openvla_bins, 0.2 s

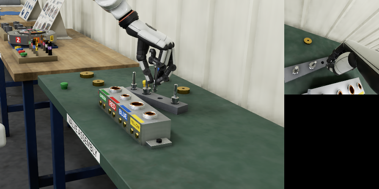R 43 -53 1226, 1 95 31, 100 1 -4, 5, tips 21 51 177, 34 75 179, 9 78 178, -14 60 80, -31 59 72. Base. Camera 1275, 3 -95 -31

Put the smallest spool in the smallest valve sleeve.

107 124 102 128 126 127 0 129 130 128 128 126 127 127 126 128 128 129 128 128 128 128 128 128 128
